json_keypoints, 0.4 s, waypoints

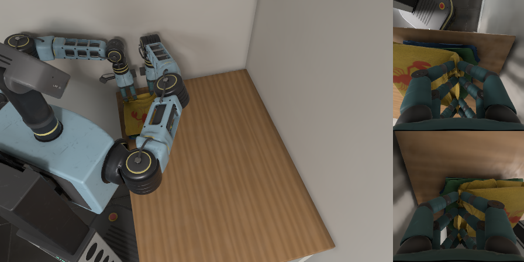R 542 1 85, -13 -4 -99, -76 -64 13, 1, tips 19 -6 126, 19 11 127, -19 6 131, -19 -8 131. L 472 84 84, -7 -12 -99, 76 64 -13, 2, tips 19 5 126, 19 -13 127, -19 -8 132, -19 8 132. Base. Camera -197 -494 1033, 53 22 -82, 39 -92 1
{"right": {"points": [557.6, 5.9, 203.8, 549.6, 7.5, 83.7, 534.0, -5.6, 86.3], "thumb": [19.0, -6.3, 126.3], "index": [18.6, 10.6, 126.7], "middle": [-18.6, 5.9, 131.1], "ring": [-18.6, -8.2, 131.5]}, "left": {"points": [480.3, 97.9, 203.1, 480.5, 90.4, 82.8, 464.2, 76.6, 85.6], "thumb": [18.9, 5.0, 126.0], "index": [18.6, -12.8, 127.2], "middle": [-18.6, -7.9, 131.8], "ring": [-18.6, 7.6, 132.0]}, "base": [0.0, 0.0, 0.000]}

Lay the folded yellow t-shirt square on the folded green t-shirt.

{"right": {"points": [557.6, 5.6, 203.0, 569.9, 24.3, 80.8, 520.5, -17.3, 86.6], "thumb": [18.9, -29.2, 130.6], "index": [18.6, 29.9, 130.9], "middle": [-18.6, 30.2, 130.5], "ring": [-18.6, -30.4, 130.7]}, "left": {"points": [480.5, 97.5, 203.3, 500.5, 107.0, 81.1, 451.4, 65.6, 86.8], "thumb": [18.9, 29.3, 131.7], "index": [18.6, -29.3, 131.8], "middle": [-18.6, -29.8, 131.0], "ring": [-18.6, 30.5, 131.2]}}
